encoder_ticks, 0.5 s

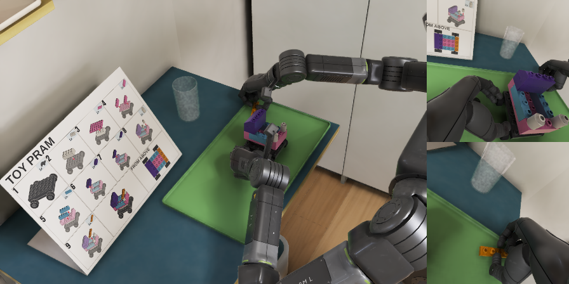R joints 52 34 -48 95 29 -77 43, 585 -190 6, 5 -1 -100, 100 -1 5, 4, tips 17 33 106, 18 61 107, 6 43 74, -9 40 65, -21 39 59. L joints 43 35 -57 119 25 -58 102, 466 -3 41, 9 -77 -64, -97 -20 11, 44, tips 16 -17 125, 24 -77 125, 7 -77 125, -10 -40 66, -21 -39 59. Torso joints 264. Base. Camera -26 767 1034, 44 -54 -71, -82 -57 -8
2637,2432,1505,3129,2378,1175,2540,4,17,33,106,18,61,107,6,43,74,-9,40,65,-21,39,59,2532,2445,1399,3402,2331,1383,3213,44,16,-17,125,24,-77,125,7,-77,125,-10,-40,66,-21,-39,59,264,0,0,2048

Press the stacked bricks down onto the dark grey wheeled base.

2661,2433,1517,3146,2397,1137,2534,4,17,33,106,19,61,108,6,43,74,-9,40,66,-21,39,59,2528,2443,1396,3400,2322,1382,3213,44,9,-18,124,24,-77,125,7,-77,125,-10,-40,65,-21,-39,59,264,0,0,2048
